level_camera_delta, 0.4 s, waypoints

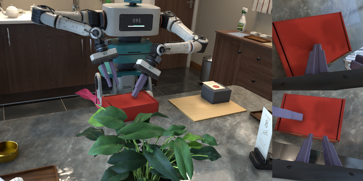R -86 527 1279, 35 88 -32, -86 18 -47, 28. L 23 570 1252, -42 79 -44, -81 -54 -20, 0. Base. Camera 660, 2 40 92, 100 -5 0

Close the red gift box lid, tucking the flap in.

R488489478512493490490 L515475509501499500515 B500500500
